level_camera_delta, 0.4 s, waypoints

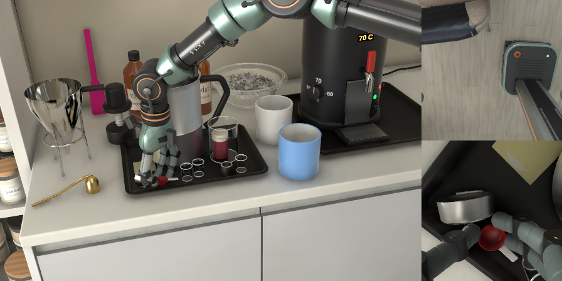R -142 602 908, -6 100 7, 53 -3 85, 15, tips 0 -19 145, 12 8 146, -12 19 147. L 277 378 63, 0 100 0, -21 0 98, 126, tips 0 75 145, 12 -74 147, -12 -74 147. Camera 624, -2 49 87, 100 5 0

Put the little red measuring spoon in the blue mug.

R502474493500500500485t500503499i500499499m500495498 L500500500500500500500
